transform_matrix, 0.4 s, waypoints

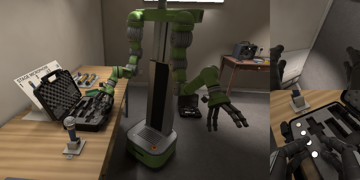R 602 -25 83, 71 8 -70, 12 -99 1, 20, tips 18 -18 147, 18 18 147, -18 19 147, -18 -21 147. L 408 612 173, 45 56 -70, -28 -65 -70, 126, tips 18 74 147, 18 -74 147, -18 -74 147, -18 74 147. Base. Camera 1061 648 590, -69 -58 -44, -66 76 3
right matrix: 0.698 0.118 0.707 0.602 0.087 -0.993 0.080 -0.025 0.711 0.006 -0.703 0.083; gripper: 0.020; thumb: 0.018 -0.018 0.147; index: 0.018 0.018 0.147; middle: -0.018 0.019 0.147; ring: -0.018 -0.021 0.147
left matrix: 0.848 -0.284 0.447 0.408 -0.513 -0.650 0.560 0.612 0.132 -0.705 -0.697 0.173; gripper: 0.126; thumb: 0.018 0.074 0.147; index: 0.018 -0.074 0.147; middle: -0.018 -0.074 0.147; ring: -0.018 0.074 0.147
base: 0.000 0.000 0.000

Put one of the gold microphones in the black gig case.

right matrix: 0.772 0.197 0.605 0.586 0.155 -0.980 0.121 -0.091 0.617 0.001 -0.787 0.115; gripper: 0.040; thumb: 0.018 -0.028 0.147; index: 0.018 0.028 0.147; middle: -0.018 0.028 0.147; ring: -0.018 -0.029 0.147
left matrix: 0.848 -0.285 0.447 0.408 -0.513 -0.650 0.561 0.612 0.131 -0.705 -0.697 0.173
